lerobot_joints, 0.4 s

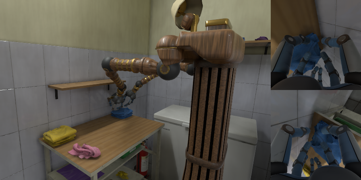R joints 51 95 -122 94 65 -26 -90, 841 -311 125, 55 21 -81, -77 51 -39, 55, tips 0 -37 179, 37 0 179, 0 37 179, -37 0 179. L joints 5 95 -124 82 58 -42 -51, 837 -139 126, 55 -21 -81, 77 51 39, 55, tips 0 37 179, 37 0 179, 0 -37 179, -37 0 179. Torso joints 383. Base. Camera -273 1060 592, 57 -81 -17, -81 -58 3
{"right_j1.pos": 51.1, "right_j2.pos": 95.0, "right_j3.pos": -122.1, "right_j4.pos": 94.5, "right_j5.pos": 65.0, "right_j6.pos": -26.0, "right_j7.pos": -89.6, "right_grip.pos": 28, "right_thumb_x.pos": 0.0, "right_thumb_y.pos": -37.3, "right_thumb_z.pos": 178.8, "right_index_x.pos": 37.3, "right_index_y.pos": -0.3, "right_index_z.pos": 179.1, "right_middle_x.pos": -0.1, "right_middle_y.pos": 37.1, "right_middle_z.pos": 178.6, "right_ring_x.pos": -37.0, "right_ring_y.pos": 0.0, "right_ring_z.pos": 179.2, "left_j1.pos": 4.7, "left_j2.pos": 94.9, "left_j3.pos": -124.2, "left_j4.pos": 81.5, "left_j5.pos": 57.5, "left_j6.pos": -41.6, "left_j7.pos": -50.5, "left_grip.pos": 28, "left_thumb_x.pos": 0.0, "left_thumb_y.pos": 37.0, "left_thumb_z.pos": 179.1, "left_index_x.pos": 37.1, "left_index_y.pos": 0.0, "left_index_z.pos": 179.2, "left_middle_x.pos": 0.0, "left_middle_y.pos": -37.3, "left_middle_z.pos": 179.0, "left_ring_x.pos": -37.1, "left_ring_y.pos": -0.5, "left_ring_z.pos": 179.0, "t1.pos": 383.1, "forward.pos": 0.0, "left.pos": 0.0, "turn_left.pos": 0.0}

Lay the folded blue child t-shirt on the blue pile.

{"right_j1.pos": 51.0, "right_j2.pos": 94.4, "right_j3.pos": -122.0, "right_j4.pos": 94.2, "right_j5.pos": 64.2, "right_j6.pos": -26.3, "right_j7.pos": -88.8, "right_grip.pos": 28, "right_thumb_x.pos": 0.0, "right_thumb_y.pos": -37.7, "right_thumb_z.pos": 178.6, "right_index_x.pos": 37.4, "right_index_y.pos": -0.3, "right_index_z.pos": 179.0, "right_middle_x.pos": -0.1, "right_middle_y.pos": 37.3, "right_middle_z.pos": 178.5, "right_ring_x.pos": -37.1, "right_ring_y.pos": 0.0, "right_ring_z.pos": 179.2, "left_j1.pos": 4.5, "left_j2.pos": 94.4, "left_j3.pos": -124.3, "left_j4.pos": 81.2, "left_j5.pos": 57.0, "left_j6.pos": -41.6, "left_j7.pos": -50.2, "left_grip.pos": 28, "left_thumb_x.pos": 0.0, "left_thumb_y.pos": 37.1, "left_thumb_z.pos": 179.1, "left_index_x.pos": 37.4, "left_index_y.pos": 0.0, "left_index_z.pos": 179.3, "left_middle_x.pos": 0.1, "left_middle_y.pos": -37.4, "left_middle_z.pos": 179.0, "left_ring_x.pos": -37.2, "left_ring_y.pos": -0.4, "left_ring_z.pos": 178.9, "t1.pos": 383.0, "forward.pos": 0.0, "left.pos": 0.0, "turn_left.pos": 0.0}
